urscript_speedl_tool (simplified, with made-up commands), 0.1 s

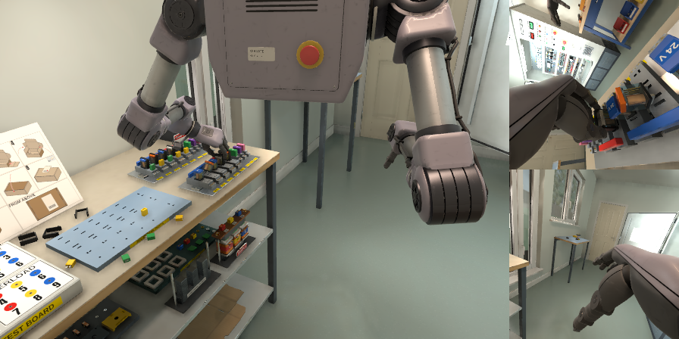R 384 444 1019, -25 81 54, 41 -42 81, 96, tips 15 -12 123, 26 105 124, 5 106 125, -16 106 122, -40 102 103. L -147 577 1323, 24 83 50, -95 9 30, 21, tips 14 -17 126, 22 -64 127, 5 -43 114, -11 -40 67, -27 -38 60. Base. Camera 655, -1 44 90, 100 3 0

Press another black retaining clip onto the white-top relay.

right: speedl(in_tool([0.000, 0.000, 0.000, 0.00, 0.00, 0.00]), a=5)
right: rq_move(0)
right: set_thumb([0.000, 0.000, 0.000])
right: set_index([0.000, 0.000, 0.000])
right: set_middle([0.000, 0.000, 0.000])
right: set_ring([0.000, 0.000, 0.000])
right: set_little([0.000, 0.000, 0.000])
left: speedl(in_tool([0.022, 0.001, 0.022, 0.00, 0.00, 0.00]), a=5)
left: rq_move(238)
left: set_thumb([0.000, 0.000, 0.000])
left: set_index([0.000, 0.000, 0.000])
left: set_middle([0.000, 0.000, 0.000])
left: set_ring([0.000, 0.000, 0.000])
left: set_little([0.000, 0.000, 0.000])
set_base([0.000, 0.000, 0.00])
